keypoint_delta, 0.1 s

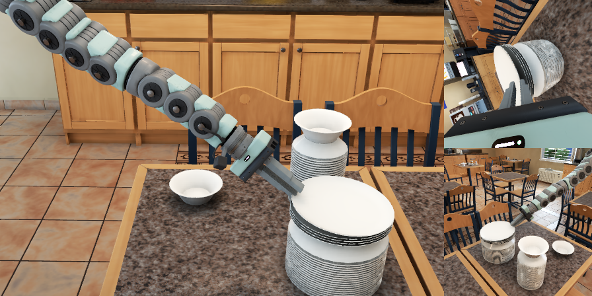R 169 635 992, 79 56 -26, -53 83 19, 12. Base. Camera 1581, 0 47 88, 100 -1 0

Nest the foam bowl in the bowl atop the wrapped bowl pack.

R500500500500499500500500500 B500500500
